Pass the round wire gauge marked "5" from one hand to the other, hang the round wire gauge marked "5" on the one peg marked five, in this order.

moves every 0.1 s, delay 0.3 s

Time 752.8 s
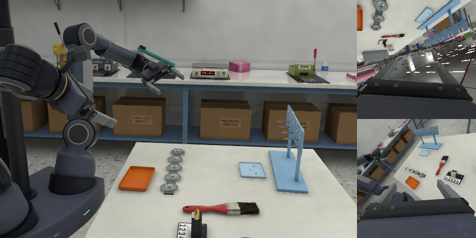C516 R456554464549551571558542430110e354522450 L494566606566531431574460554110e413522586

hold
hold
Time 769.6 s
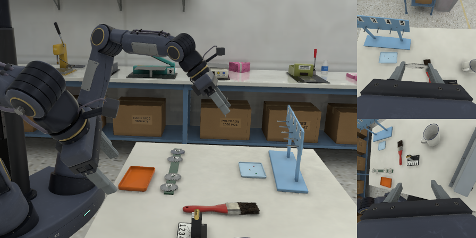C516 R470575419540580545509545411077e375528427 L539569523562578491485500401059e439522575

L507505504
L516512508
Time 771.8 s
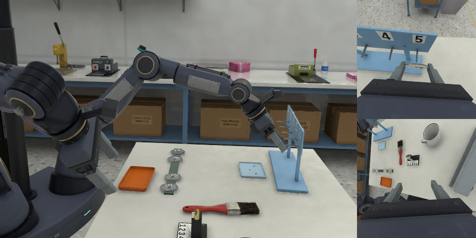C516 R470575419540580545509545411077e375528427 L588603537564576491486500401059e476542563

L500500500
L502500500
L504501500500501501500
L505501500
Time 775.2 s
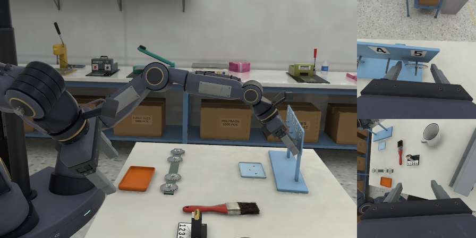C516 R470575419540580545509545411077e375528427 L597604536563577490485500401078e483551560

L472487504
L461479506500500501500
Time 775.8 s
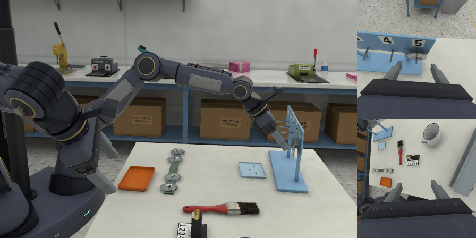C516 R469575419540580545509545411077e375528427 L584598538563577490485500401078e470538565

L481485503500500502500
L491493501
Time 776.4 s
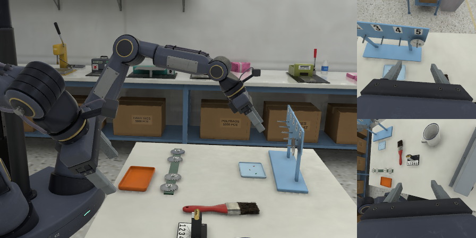C516 R470575419540580545509545411077e375528427 L569587540561579491485500401078e459530569

hold
hold
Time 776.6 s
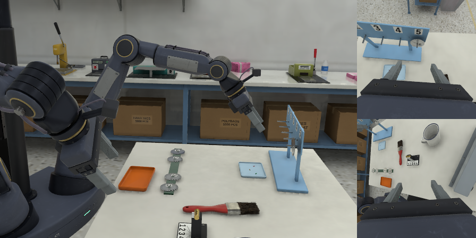C516 R470575419540580545509545411077e375528427 L569587540561579491485500401078e459530569

hold
hold
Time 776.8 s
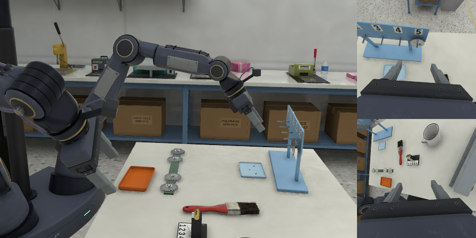C516 R470575419540580545509545411077e375528427 L569587540561579491485500401078e459530569

hold
hold
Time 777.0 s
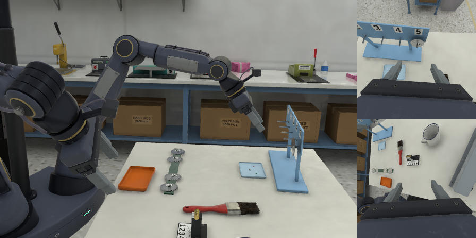C516 R470575419540580545509545411077e375528427 L569587540561579491485500401078e459530569

hold
hold
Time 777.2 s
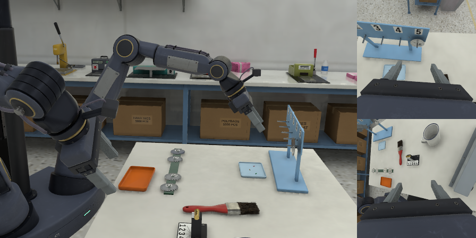C516 R470575419540580545509545411077e375528427 L569587540561579491485500401078e459530569

done
